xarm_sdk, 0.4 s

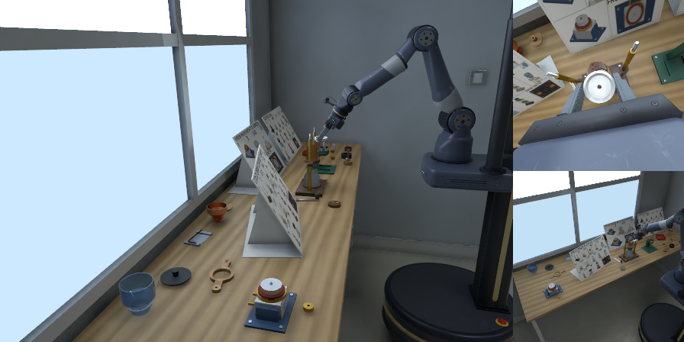R 609 100 1028, 58 -2 -81, -1 -100 1, 55. Base. Camera 374 1749 1420, 30 -90 -31, -95 -30 -4
arm.set_servo_cartesian([608.6, 99.6, 1028.4, 179.4, -35.7, -0.4])
arm.set_gripper_position(423)
base.move(0.0, 0.0, 0.0)

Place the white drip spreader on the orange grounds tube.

arm.set_servo_cartesian([621.3, 99.6, 1028.3, 179.7, -36.0, 1.2])
arm.set_gripper_position(347)
base.move(0.0, -0.1, 0.0)
